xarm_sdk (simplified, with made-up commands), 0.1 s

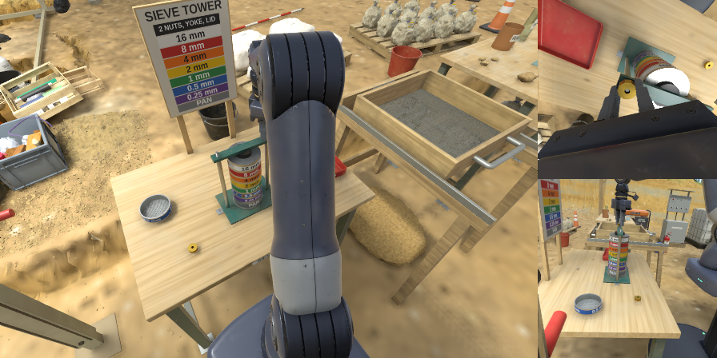R 533 -216 276, -1 0 -100, -59 81 0, 27. Base. Camera 7 111 779, 55 -35 -76, -54 -84 0
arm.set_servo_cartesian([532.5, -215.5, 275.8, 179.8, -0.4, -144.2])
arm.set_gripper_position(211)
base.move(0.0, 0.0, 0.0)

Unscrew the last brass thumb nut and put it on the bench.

arm.set_servo_cartesian([532.7, -215.2, 278.1, 179.7, -0.5, -135.4])
arm.set_gripper_position(0)
base.move(-0.1, 0.0, 0.0)
